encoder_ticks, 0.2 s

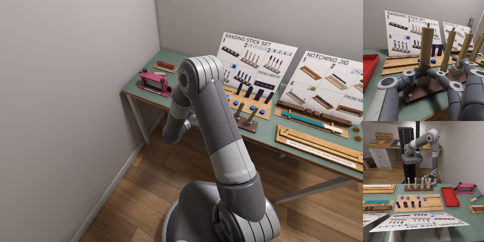R joints -28 53 12 121 115 -116 118, 588 81 49, 74 -67 -6, -67 -75 3, 13, tips 0 -19 174, 30 95 176, 0 18 177, -30 94 176. Torso joints 712. Base. Camera 12 166 715, 57 8 -82, 13 -99 0
1733,2647,2189,3426,3357,730,3391,13,0,-19,174,30,95,176,0,18,177,-30,94,176,712,0,0,2048

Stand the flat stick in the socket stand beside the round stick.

1734,2648,2188,3426,3356,731,3390,0,0,-17,174,30,95,176,0,13,175,-30,94,176,712,0,0,2048
